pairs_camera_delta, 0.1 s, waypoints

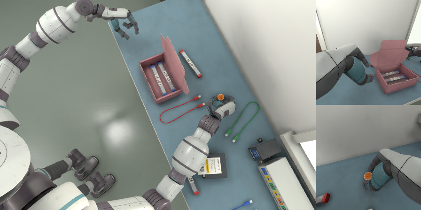R 345 -39 1358, -5 -50 86, 100 -6 2, 29, tips 21 25 153, 22 94 154, 9 54 93. L -134 -362 1261, 45 65 61, -88 45 18, 17, tips 22 -32 153, 23 -84 155, 9 -54 92. Base. Camera 2123, 1 -25 -97

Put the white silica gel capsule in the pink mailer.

R: position x=+1 y=+2 z=+7 rotation rx=-0.3 ry=-0.3 rz=+0.2 grip=-14 thumb thumb_x=+0 thumb_y=+11 thumb_z=+0 index index_x=+1 index_y=-11 index_z=+1 middle middle_x=+0 middle_y=+0 middle_z=+0 | L: position x=+3 y=+0 z=+1 rotation rx=+0.0 ry=-0.3 rz=+0.0 grip=-1 thumb thumb_x=+0 thumb_y=+0 thumb_z=+0 index index_x=+0 index_y=+0 index_z=+0 middle middle_x=+0 middle_y=+0 middle_z=+0 | base forward=+0 left=+0 turn_left=+0.0
